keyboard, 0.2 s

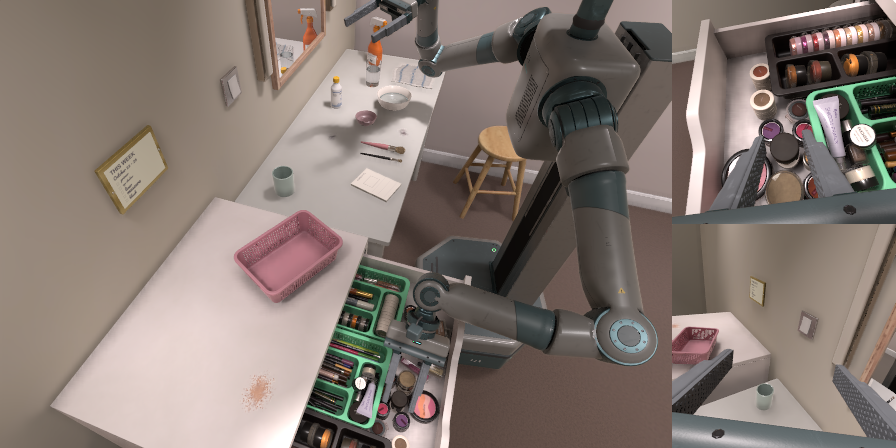R 77 483 1214, -80 28 -53, -55 0 83, 128. L 141 898 279, -23 77 -60, -93 0 36, 47. Camera 949, 0 75 66, 100 0 0

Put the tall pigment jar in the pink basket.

L> x23
